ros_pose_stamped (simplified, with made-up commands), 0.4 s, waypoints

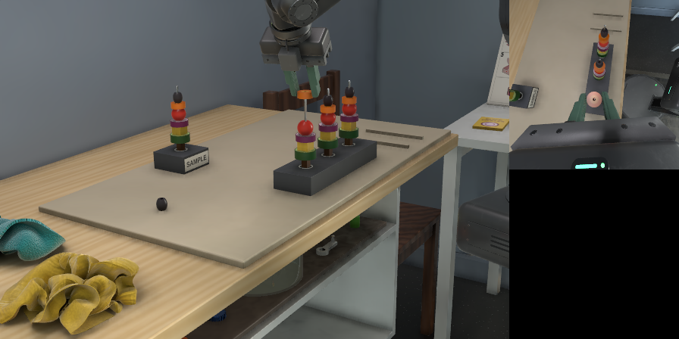R 432 228 196, 25 -44 -87, -87 -50 0, 28. Base. Camera -525 1080 461, 75 -58 -31, -62 -79 -3
pose: {position: {x: 0.4324, y: 0.2279, z: 0.1957}, orientation: {x: 0.837, y: -0.482, z: 0.224, w: 0.131}}
gripper: {position: 0.0282}
base: {forward: 0.0000, left: 0.0000, turn_left: 0.000}

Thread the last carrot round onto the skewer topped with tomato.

pose: {position: {x: 0.4324, y: 0.2277, z: 0.1619}, orientation: {x: 0.837, y: -0.482, z: 0.224, w: 0.130}}
gripper: {position: 0.0273}
base: {forward: 0.0000, left: 0.0002, turn_left: 0.000}
